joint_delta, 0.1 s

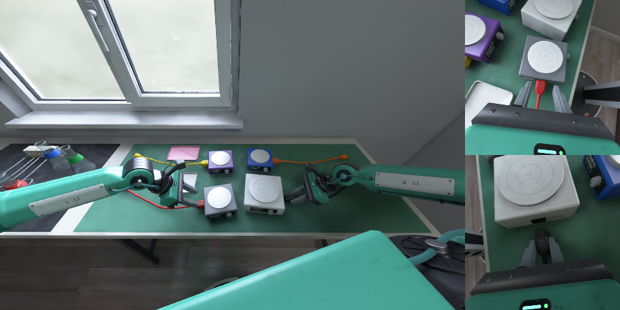R joints 45 95 -76 128 -79 36 -49, 382 -356 18, 22 53 -82, 92 -40 -1, 27. L joints 78 43 -93 121 -91 51 -21, 454 26 79, -5 -58 -81, -100 9 -1, 44. Torso joints 649. Base. Camera 133 -24 581, 69 -20 -70, -28 -96 0

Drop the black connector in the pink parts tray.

R500500500500500501500473 B500500500
